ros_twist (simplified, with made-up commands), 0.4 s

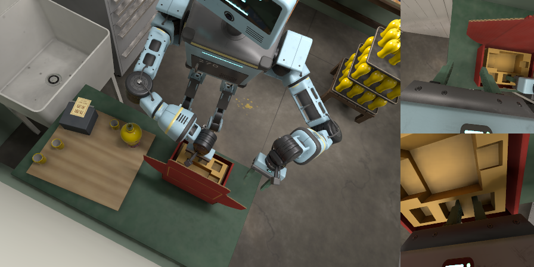R 482 41 95, 1 0 -100, -15 -99 -1, 24. L 550 272 253, 42 -10 -90, -24 -97 0, 62. Base. Camera 820 -19 1137, -40 4 -92, -30 94 17

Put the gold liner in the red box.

right_twist: {linear: {x: -0.002, y: -0.002, z: -0.107}, angular: {x: 0.00, y: 0.00, z: 0.00}}
right_gripper: {position: 0.019}
left_twist: {linear: {x: 0.000, y: 0.000, z: 0.000}, angular: {x: 0.00, y: 0.00, z: 0.00}}
left_gripper: {position: 0.062}
cmd_vel: {linear: {x: 0.000, y: 0.000}, angular: {z: 0.000}}
